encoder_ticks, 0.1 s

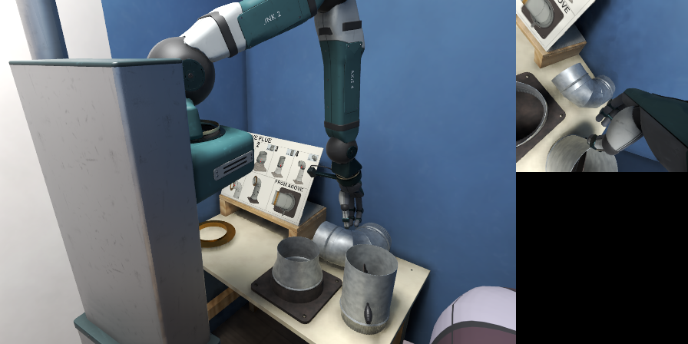R joints 30 57 117 -16 -28, 438 -219 245, -30 -15 -94, 95 -12 -28, 27, tips 15 26 124, 21 68 125, 4 68 125. Torso joints 869. Base. Camera -330 -401 707, 78 50 -37, 53 -85 -2
2388,2698,3375,1861,1734,27,15,26,124,21,68,125,4,68,125,869,0,0,2048

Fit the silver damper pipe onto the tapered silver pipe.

2427,2709,3343,1878,1669,27,15,26,124,21,67,125,4,68,125,869,0,0,2048
